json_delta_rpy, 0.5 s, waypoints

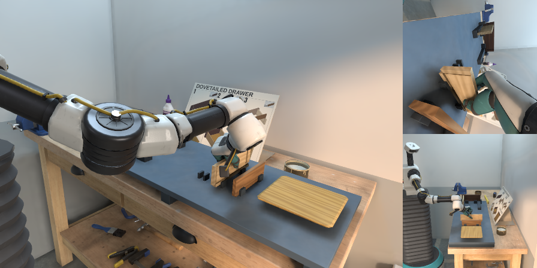R 476 -602 104, 64 -19 -74, 29 96 0, 7, tips 15 35 124, 24 57 126, 6 57 125, -10 40 62, -21 40 56. Base. Camera -281 -792 462, 88 34 -32, 38 -93 4

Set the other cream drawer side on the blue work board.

{"arm": {"position": {"x": 0.0, "y": 0.2, "z": 32.2}, "rotation": {"roll": -0.1, "pitch": 0.0, "yaw": 0.0}, "grip": 0.00, "thumb": {"thumb_x": 1.2, "thumb_y": 16.9, "thumb_z": -6.0}, "index": {"index_x": -1.9, "index_y": -9.9, "index_z": -3.9}, "middle": {"middle_x": -0.1, "middle_y": -8.0, "middle_z": -4.0}, "ring": {"ring_x": 0.1, "ring_y": 0.9, "ring_z": -4.6}, "little": {"little_x": -0.4, "little_y": 1.0, "little_z": -3.1}}, "base": {"forward": 0.0, "left": 0.1, "turn_left": 0.0}}
